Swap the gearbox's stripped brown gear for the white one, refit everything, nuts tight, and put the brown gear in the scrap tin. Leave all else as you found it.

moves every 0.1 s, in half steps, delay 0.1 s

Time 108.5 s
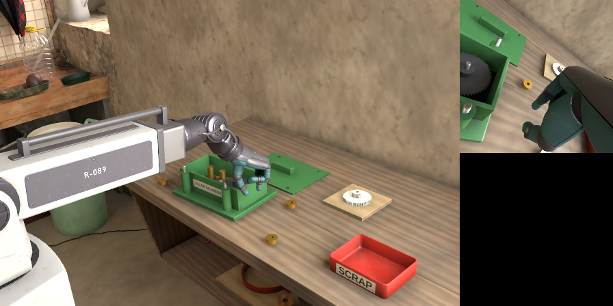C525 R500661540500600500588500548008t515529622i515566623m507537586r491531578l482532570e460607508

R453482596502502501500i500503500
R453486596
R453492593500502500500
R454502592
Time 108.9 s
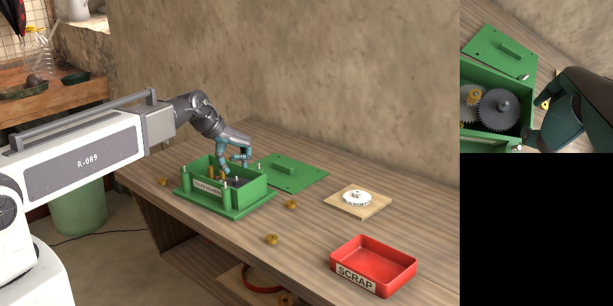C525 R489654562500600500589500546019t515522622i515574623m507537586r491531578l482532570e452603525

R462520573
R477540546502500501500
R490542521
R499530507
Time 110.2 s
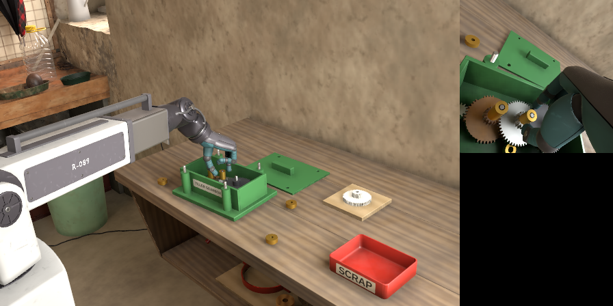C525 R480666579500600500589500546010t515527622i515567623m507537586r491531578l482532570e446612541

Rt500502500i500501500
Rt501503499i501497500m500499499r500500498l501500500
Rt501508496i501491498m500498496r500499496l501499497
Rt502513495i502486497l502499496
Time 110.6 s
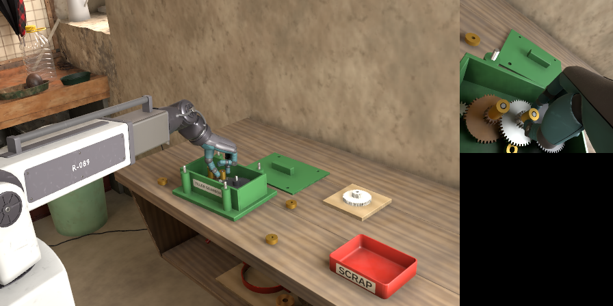C525 R480667579500600500589500546002t515532622i516562622m507536586r492531578l482532570e446614541

Rm500498496r500499496
Rt501513496i502487496m500498496r500499496l502500496
Rt501515495i502486496m500498496r500499496l501499496
Rm500499496r500499496
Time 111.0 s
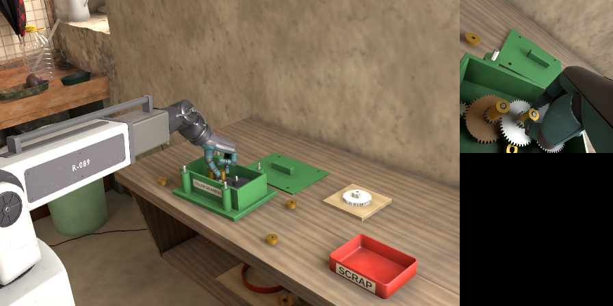C525 R480667579500600500589500546000t515534621i516560622m507534581r492530573l483531565e446614541

Rm500499496r500499496l501499496
R500478500m500499496r500499496
R501448498m500499496r500499496l501500497
R513442488m500499496r500499496
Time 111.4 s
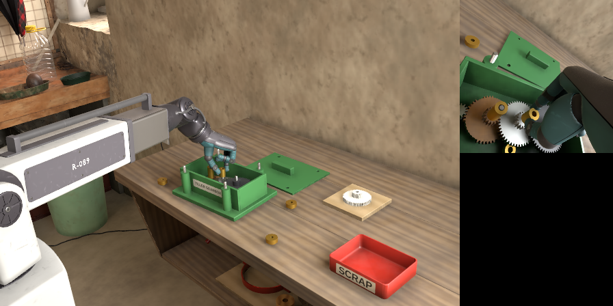C525 R480664579500600500589500546000t514534621i516561622m507532576r492528569l484530560e446612541

R530456473
R549478455500498500500t502514496m500500497r500500497l500501499
R566500438
R576512428
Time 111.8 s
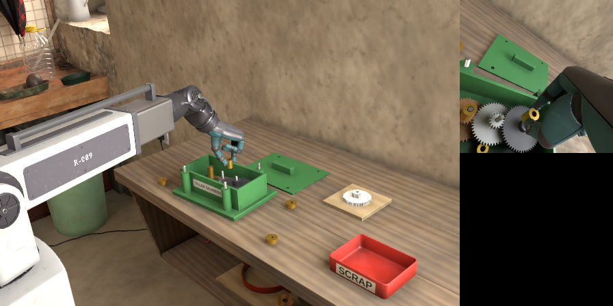C525 R488656571500600500589500546000t514534621i516561622m507532572r492528566l484530558e451604535

R579516425500498500500t503514495m500501498r500500497l500500499
R578520427
R576526428
R567546436
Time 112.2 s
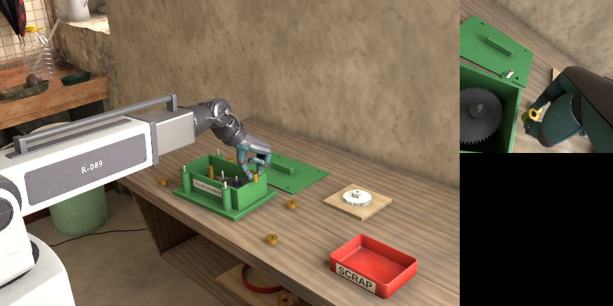C525 R502659557500600500588500547000t515534622i516561622m507533570r492528565l483531556e464607521

R554568449498498499500
R534578469
R516574487
R505556497
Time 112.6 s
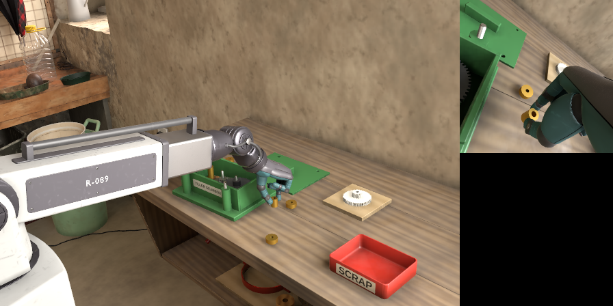C525 R514675546500600500588500548000t515534622i516561622m507533570r492528564l483531556e474618512

R503532500
R500514500
R500506500
hold
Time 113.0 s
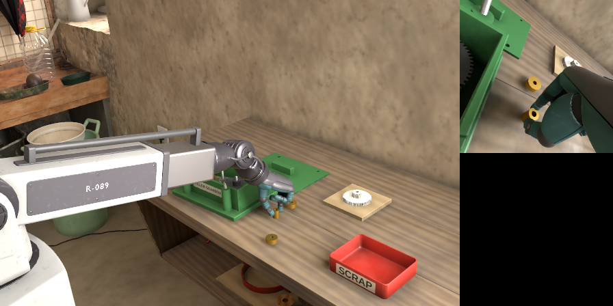C525 R515681545500600500588500548000t515534622i516561622m507533570r492528564l483531556e475625512

hold
Rt501509497i502490498r500501499
R502500501500498500500t500502499i500498499r500500499
Rt500499500i500501500r500499500
Rr500499500
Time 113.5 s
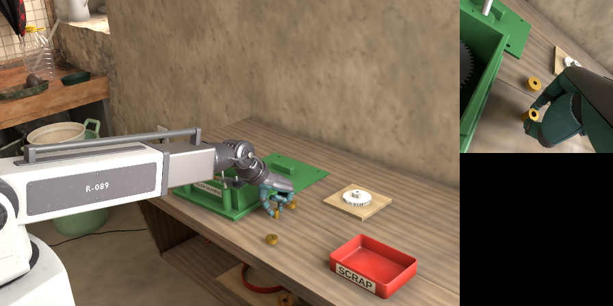C525 R515681545500600500587500549000t515534622i516561622m507533570r492528564l483531556e475625512

Rt500499500i500501500
R500498500i500501500
R500480500t500496500i499504501
R499456502t500493500i499508501m500500505r500500503l500499504
R490432512t500490500i499510501m500501506r499502507l500500508
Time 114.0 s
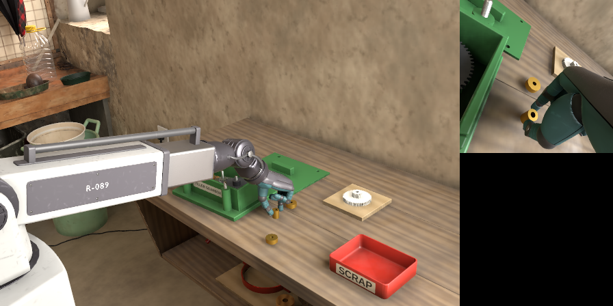C525 R514679545500600500587500549002t515531622i516563622m507533570r493527564l483531556e475623512

R475418526500502500500i500509500m500502511r499502507l500500507
R453432547i500505500m500501505r499501505l499502509
R433454567m500500507r499502505
R423472576500502500500m499501506r500502505l500501505
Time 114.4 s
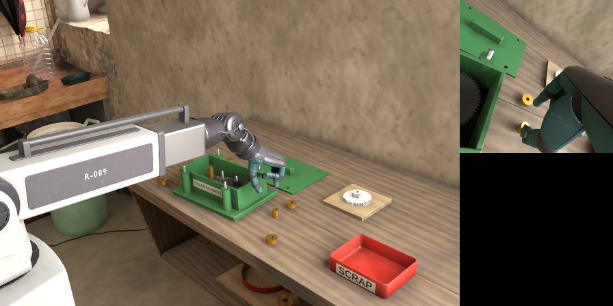C525 R508664551500600500588500548017t515522622i515573623m507534579r492529572l483531564e469611516

R420484579m499502507r500502504l500501504
R419488581500502503500m500501503
R419486581500502503500m500501502l500501502
R420488579m500501501
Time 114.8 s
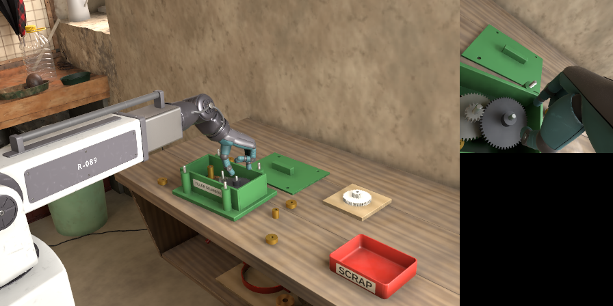C525 R491659568500600500588500547018t515521622i515574623m506535586r492531578l482532569e454607531

R423494576502502501500
R438510561
R460524542
R481526523
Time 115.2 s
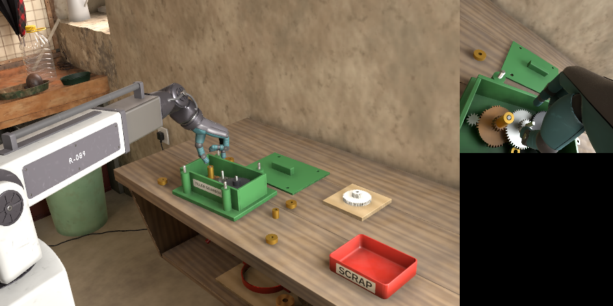C525 R475657583500600500589500545019t515521622i515574623m506536587r491531578l482532570e441606546

R495520506
R501510498500500500500
hold
hold
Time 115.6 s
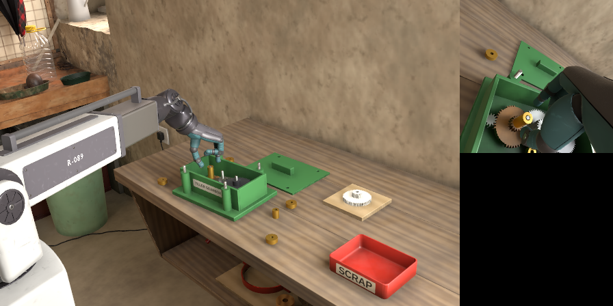C525 R471662587500600500589500545019t515521622i515574623m506536587r491531578l482532570e439610548

hold
R504520498t500504500i500496500
R504534498t500507500i500492500
R503524500t500510500i500490499
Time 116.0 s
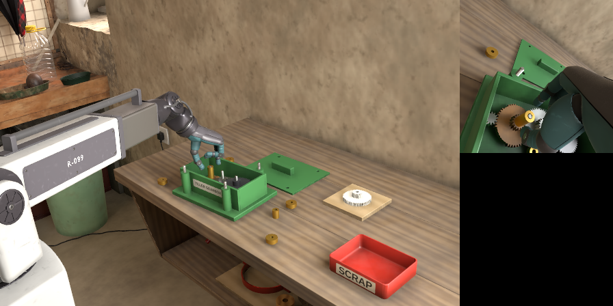C525 R471664587500600500589500545018t515522622i515574623m506536587r491531578l482532570e439611548

Rt500511500i501489499
Ri501493499
Rt500502499i500497500m500500499r500500499
Rt501506497i501493499m500498496r500499496l501499497
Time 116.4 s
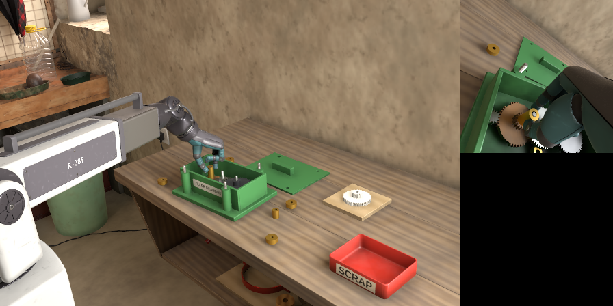C525 R471667587500600500589500545002t515533622i516562622m506536587r491531578l482532570e439614548

Rt502511495i502487497l502499496
Rm500498496r500499496
Rt501515495i502486496m500498496r500499496l502500496
Rm500498496r500499496l501499496
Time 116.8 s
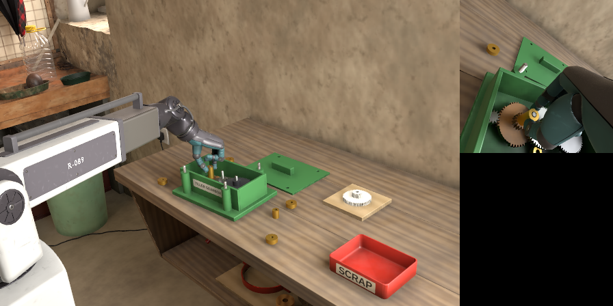C525 R471667587500600500589500545000t515533621i516560622m506534583r492530575l483531566e439614548

Rm500499496r500499496
R503498500t502515495m501499496r500499496l501499496
R503484500m501499496r500499496l501500496
R501468498t503515495m500499496r500499496
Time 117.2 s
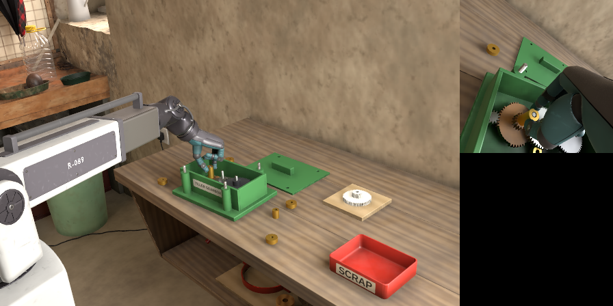C525 R471667587500600500589500545000t514533621i516560622m507533578r492529570l483530561e439614548

R501452498m500499496r500499496l500500498
R500444503m500500496r500500496l500500498
R486452517500498500500
R467468533
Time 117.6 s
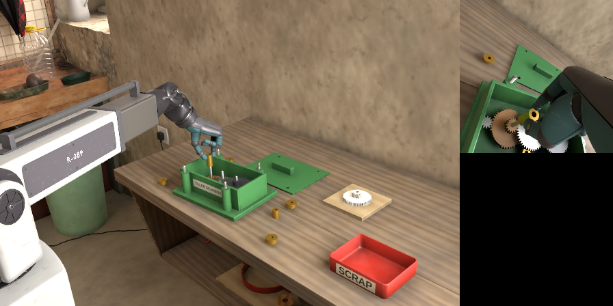C525 R471658587500600500589500545000t515534621i516560622m507532573r492528567l483530558e439606548

R449490551m500501497r500500497l500501500
R433508567499498502500
R427524571
R429534568502498501500
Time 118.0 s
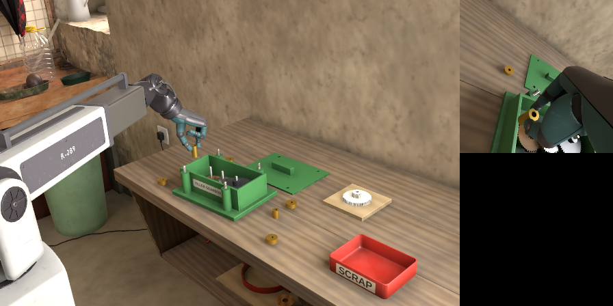C525 R460655598500600499589500546000t515534621i516560622m507533570r492528565l483531557e430603558

R440556559502498501500
R454576545500496500500
R475580526
R492572509
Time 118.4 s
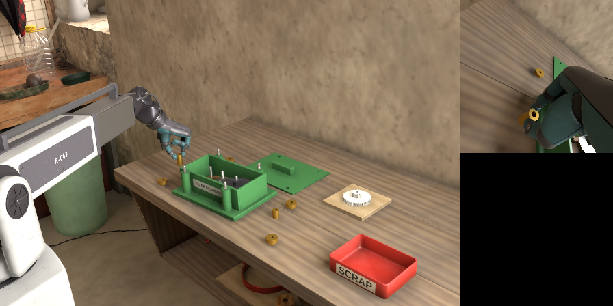C525 R446669611501600499588500548000t515534621i516560622m507533570r492528564l483531557e419613570

R499550502
R500526500
R501508498
hold
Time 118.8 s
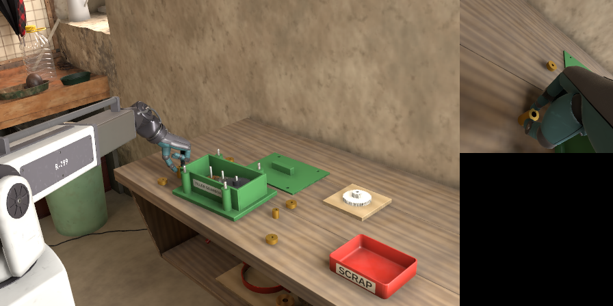C525 R445678612500600500588500548000t515534621i516560622m507533570r492528564l483531557e418623571

R503500500
hold
Rt502511496i502489497
Rt501504499i501496499r500500499
Rt500499500i500501500r500499500
Rr499500500
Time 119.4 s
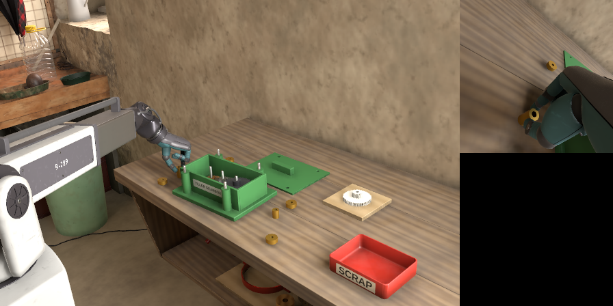C525 R445678612500600500588500548000t515533621i516560622m507533570r492528564l483531557e418623571

Rt500499500r500501500
R501500498502498501500t500499500i499500500r500501500
R501496498t500497500i499502501
R503478500500500500500t500493500i499508501m500500504r500500503l500500504
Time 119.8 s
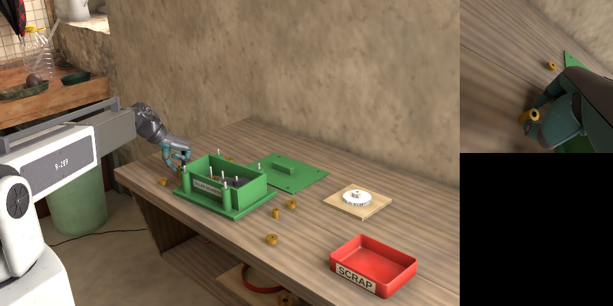C525 R445678612500600500587500549001t515532622i516562622m507533570r492529565l483531557e418623571

R503456500t500491500i499510501m500501505
R500440500t500491500i500510500m499502511r499501509l500500509
R501438498t500495500i500506500m500501506l500499507
R503458500m500500508l500501508
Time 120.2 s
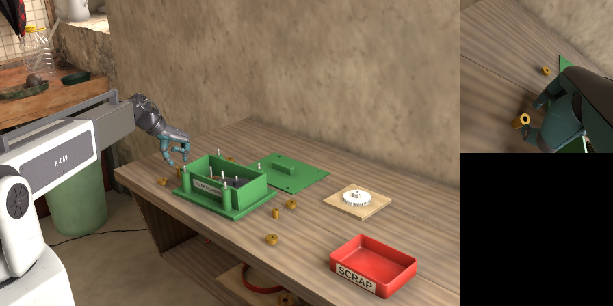C525 R445670612500600500587500549014t515523622i515571623m507534576r492529569l483531561e418616571

Rm500501506r500501503l500501506
Rr500501503l500502504
Rr500501502
Rm500501502
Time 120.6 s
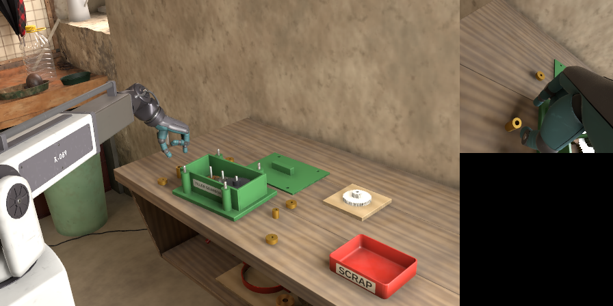C525 R445665612500600500587500549018t515521622i515574623m507534583r492530576l482531568e418612571

Rt500497501i501504500m499502505l500500501
Rt500487502i502514500m498513520
Rt500477502i505523498m498539535
Rt500473499i505525496m499557532
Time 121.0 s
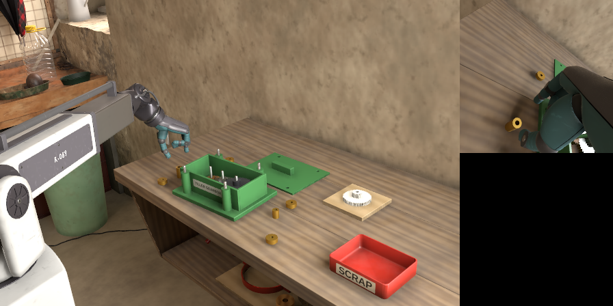C525 R445665612500600500587500549026t515518623i516579623m506538591r492531578l482532570e418612571

Rt500480498i506517496m499552518
Rm503537504
Ri503503499
hold
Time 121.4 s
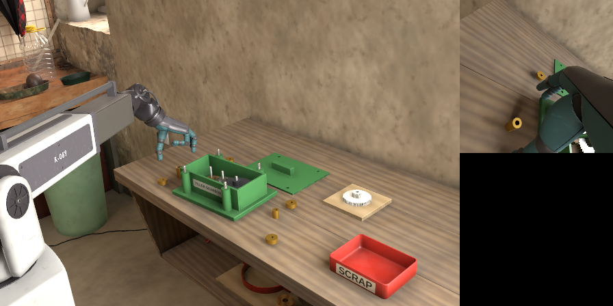C525 R445665612500600500587500549093t515491622i523603619m505600623r492531578l482532570e418612571

R503496500t500502500i501498501m500497500
R507482495t500506500i500495502m500492500
R513468488t500509500i500492502m500489500
R530464473t500511500i500491503m500489500
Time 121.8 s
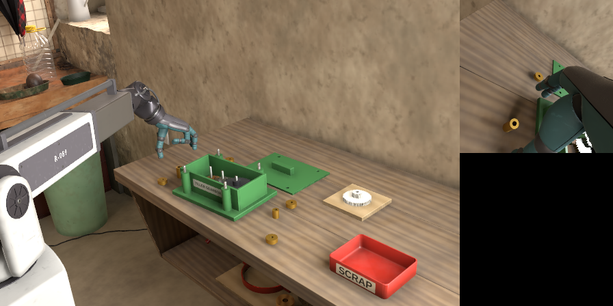C525 R446663612500600500587500549093t515493622i524602620m506600623r492531578l482532570e418610570

R546468458500502500500t500511500i500490502m500489500
R558476447t500511500m500489500
R563486441500502500500t500511500i500492501m500488500
R566490438t500509500i500491501m500488500
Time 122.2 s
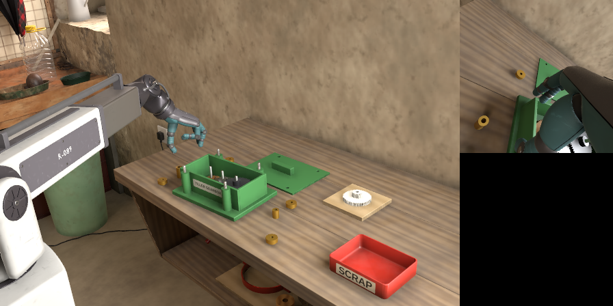C525 R456656602500600500588500548065t515507622i524590623m506585623r492531578l482532570e426605562

R567490439500502500500t500507500i500490500m500489500
R566490441t500505500i500489500m500495500
R564492439498502499500t500505500i500491500m500496500
R566492438t500506500i500496500
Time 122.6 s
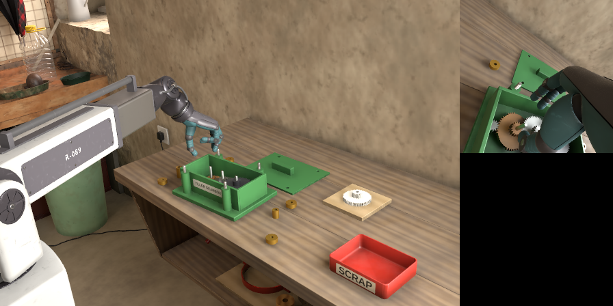C525 R470654588500600500588500547045t515516622i524578623m506574623r492531578l482532570e437603550

R566494441500502500500t500506500i500496500
R565496442t500500499m500497499
R561502444500502500500t500497500m500501500
R547516456t500499500m500501500
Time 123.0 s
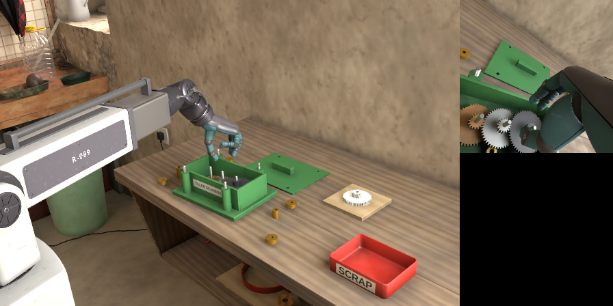C525 R484653575500600501589500546036t515520622i524573623m506571623r492531578l482532570e448601538

R533528470498502499500m500501500
R517540486t500507499i500497499m500497499r500500499
R505548497t500502500i500499500m500500501r499500500
R502542501t500502500i500499500m500499500r499500500
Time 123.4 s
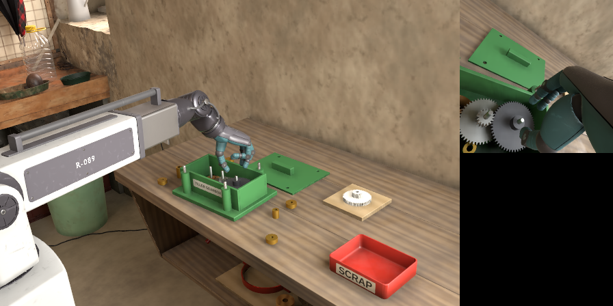C525 R490660569500600500589500545034t515522622i524571623m506571622r491531578l482532570e454606533

R500530500t500506499i500498500m500498500r500500498l501500499
R501516498t500501500i500501500m500501500r501500500l501501501
hold
hold
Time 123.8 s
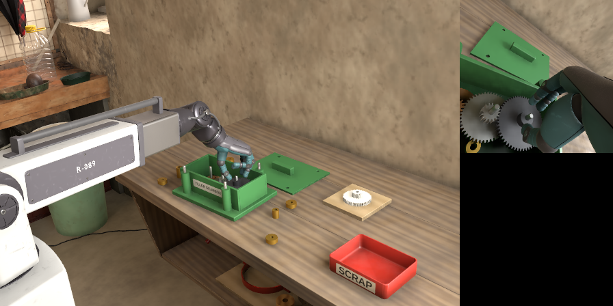C525 R490665569500600500589500545030t515525621i524570623m506571623r492531578l482532570e454612533

Rl500500501
R502504501t500501500i500499500m500498500r499500500
R500520500t500505500i500496500m500494500
R498534499t500508500i500492500m500491500
R500524500t500510501i500490500m500489500r500500499
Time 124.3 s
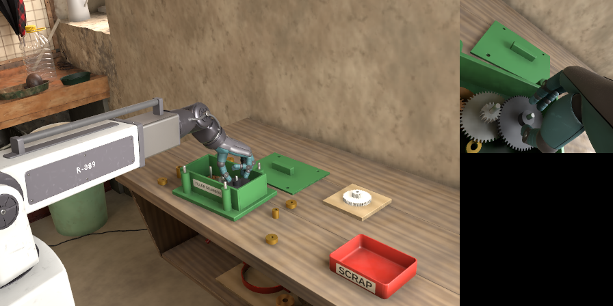C525 R490667569500600500589500545031t515525622i524571623m506570623r491531579l482532571e454614533

Rt500510500i500490499m500495500
R500504500t500504500i500495500m500497500
Rt500504498i499499499m500496498
Rt501512495i498495499m500491496r500499496l501500497
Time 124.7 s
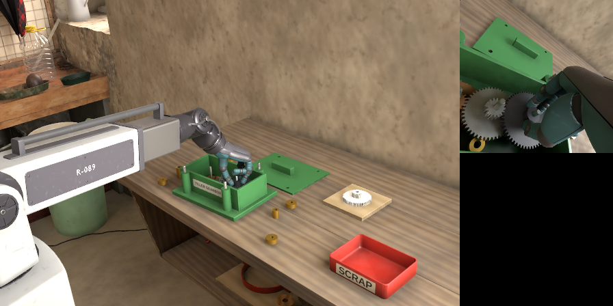C525 R489670569500600500589500545016t515532623i524563623m506563624r491531578l482532571e453616533

Rt502521491i498489497m499487494l502499496
Rt503523490i498488496m499487494r500499496
Ri498487497m499486495r500499496l502499496
Rm500487495r500499496l502499496
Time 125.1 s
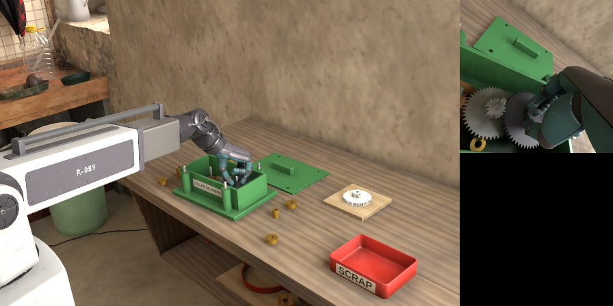C525 R489670569500600500589500545013t515534621i524562623m506561623r491531575l483531567e453616533

R503502500500498500500r500499496
Rt502522491r500499496l501499496
hold
Rr500499496l500500497
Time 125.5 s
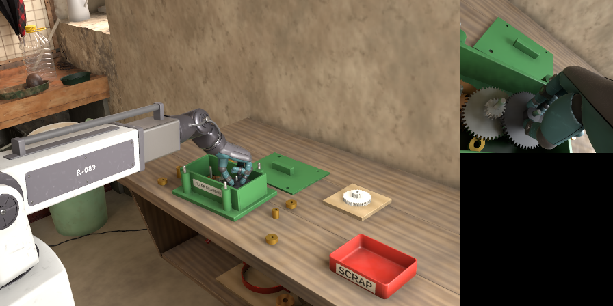C525 R490670569501600500589499546013t516533621i524561623m506561623r492529572l484530562e454616533

Ri498489497r500499496
R500500500
R500486500r500500496l500501498
R502468501
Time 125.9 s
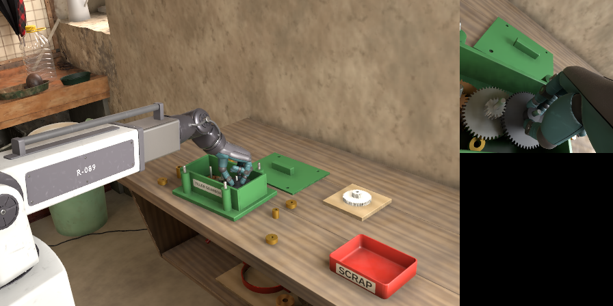C525 R489670569501600500589500546013t515533622i524561623m506561623r492528568l483530559e453616533

R502446501
R504432495r500500497
R520442480
R539464463
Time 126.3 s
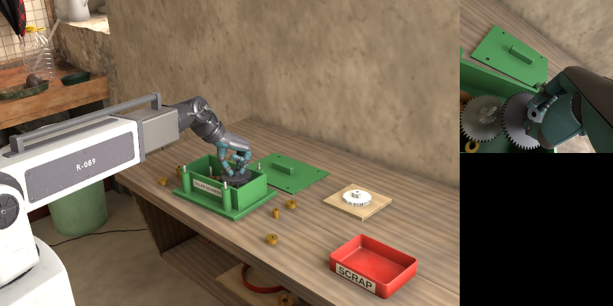C525 R490660569501600500589500546013t515533622i524561623m506561623r492528566l483531557e453608532

R561490444
R578510427500498500500
R585520418
R585522418
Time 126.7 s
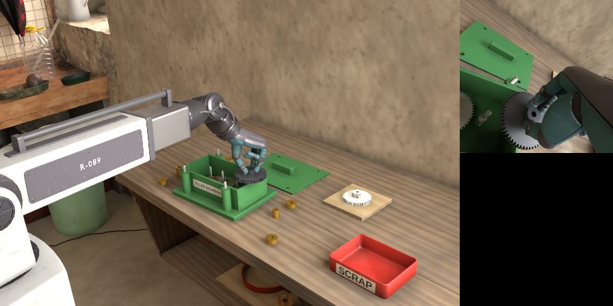C525 R502657558500600500588500547013t515533622i524561623m506561623r492528565l483531557e464605522

R584522419500500500500
R584526419500498500500
R579538425
R570552433
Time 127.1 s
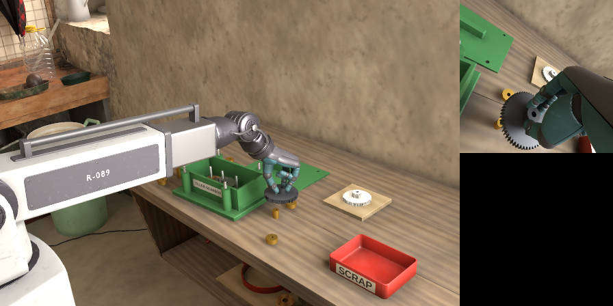C525 R520663540499600500588500548013t515533622i524561623m506561623r492528565l483531557e479610507

R547566453498500499500
R525568477
R509550492
R503526497
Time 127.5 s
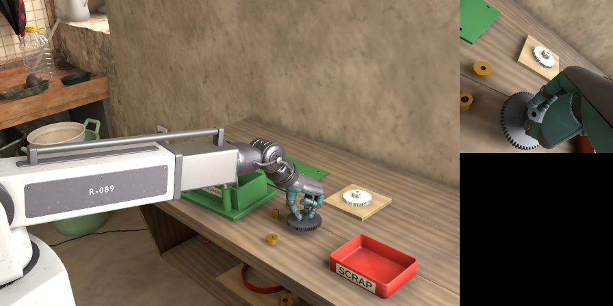C525 R531677529500600500587500548013t515533622i524561623m506561623r492528565l483531557e489622499

R500508500
hold
hold
R499502502t502512496i499495499m499494497
R500502500500498500500t500499500i500499500m500499500r499500500
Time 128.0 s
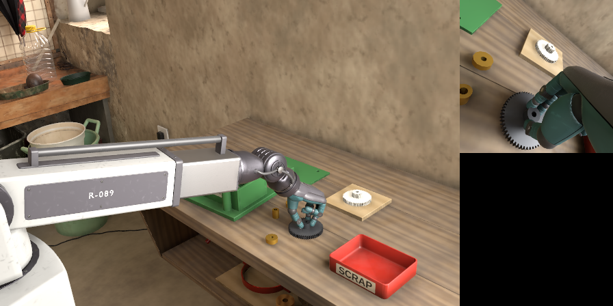C525 R532681529500600500588500548013t515533622i524561623m506561623r492528565l483531557e489625498

Ri500501500m500501500r499500500
Rt500499500r501500500
Ri500501500m500501500r501500500
R502498501t500499500i500501500m500502500
R500480503t500495500i499505500m500506500
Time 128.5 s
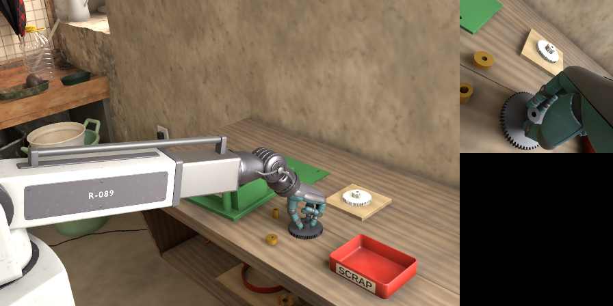C525 R532681528500600500587500549017t515531622i524563623m506563623r493528565l483531557e489625498

R497460503t500492500i499510500m500510500r499500503l500500502
R486442514t500492500r499502506l499500509
R470434532t500495500i500505500m500505500r499502507l499500506
R448446553500502500500t501499500r500502506l500501509
